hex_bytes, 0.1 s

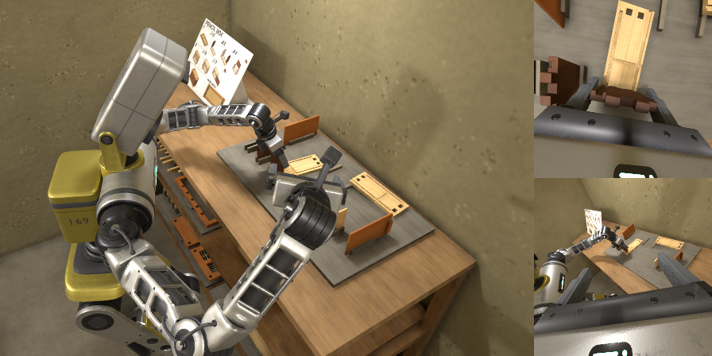R 97 532 624, 6 37 93, 99 11 -11, 110. L 85 918 1174, 37 91 18, 45 -1 -89, 80. Base. Camera 1014, 3 65 76, 100 -5 0

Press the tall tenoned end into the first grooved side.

8008008008008008000007F18008128008008005E9800800800
